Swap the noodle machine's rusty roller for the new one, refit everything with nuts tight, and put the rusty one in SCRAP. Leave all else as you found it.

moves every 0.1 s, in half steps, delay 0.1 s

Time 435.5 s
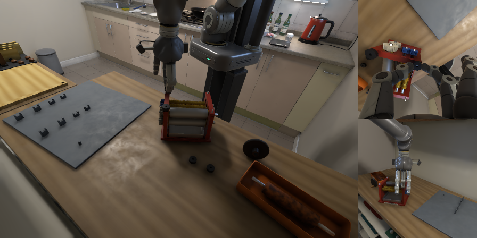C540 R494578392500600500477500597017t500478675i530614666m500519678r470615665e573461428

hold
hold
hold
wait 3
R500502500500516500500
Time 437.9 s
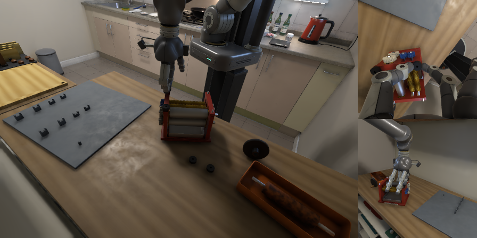C540 R494578392500600500521500598019t500478675i530626656m500520678r470627655e579468423

Rt500497500m500503499
Rt500494500m500507499
Rt500492501i500499501m500508500r500499501
Rt500495501m500505501r500498502
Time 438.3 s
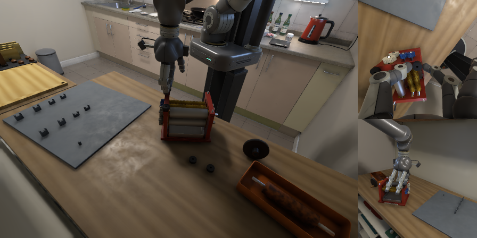C540 R495578392500600500521500598028t500473675i530626656m500524677r470627655e579468423

R500500500t500498501
hold
R500492500
R500476500
R500460500
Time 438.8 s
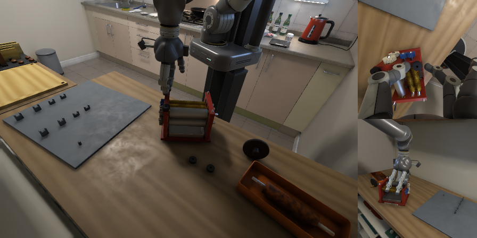C540 R495578392500600500521500598035t500470676i530625657m500528678r470625657e579468423

R499448502
R499446502
R500454500
R500472500
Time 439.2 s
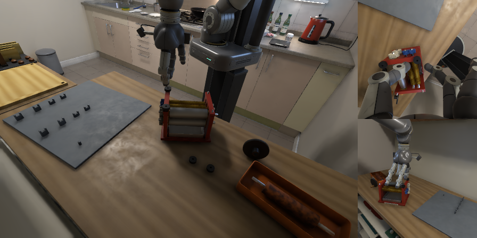C540 R495567392500600500521500598035t500470676i530625657m500528678r470625657e580464428

R498490499
hold
R500500500
hold
